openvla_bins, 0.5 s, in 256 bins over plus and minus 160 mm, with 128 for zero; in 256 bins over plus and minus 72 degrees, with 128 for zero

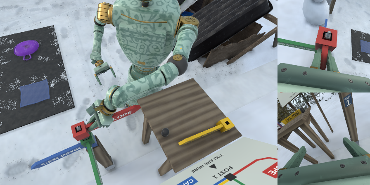R -231 -95 1111, 46 86 -20, -88 47 1, 110. L -214 149 673, -64 64 43, -42 -76 50, 16. Base. Camera 1565, 1 -56 -83

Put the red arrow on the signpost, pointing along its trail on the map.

128 128 128 128 128 128 255 128 146 155 128 128 128 1 128 128 128
